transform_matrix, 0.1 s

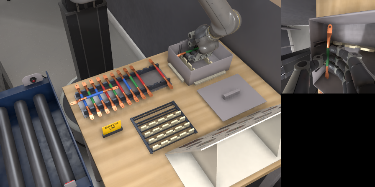R 470 307 896, -53 1 -85, 85 -2 -53, 4, tips 0 -15 175, 30 12 178, 0 12 178, -30 12 178. Base. Camera 1222 -352 1714, -58 30 -75, 47 88 -1
matrix: 0.019 0.846 -0.533 0.470 1.000 -0.018 0.008 0.307 -0.003 -0.533 -0.846 0.896; gripper: 0.004; thumb: 0.000 -0.015 0.175; index: 0.030 0.012 0.178; middle: 0.000 0.012 0.178; ring: -0.030 0.012 0.178
base: 0.000 0.000 0.000

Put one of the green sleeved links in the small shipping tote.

matrix: 0.021 0.849 -0.529 0.470 1.000 -0.018 0.010 0.306 -0.002 -0.529 -0.849 0.881; gripper: 0.000; thumb: 0.000 -0.001 0.169; index: 0.030 0.005 0.175; middle: 0.000 0.004 0.175; ring: -0.030 0.004 0.175
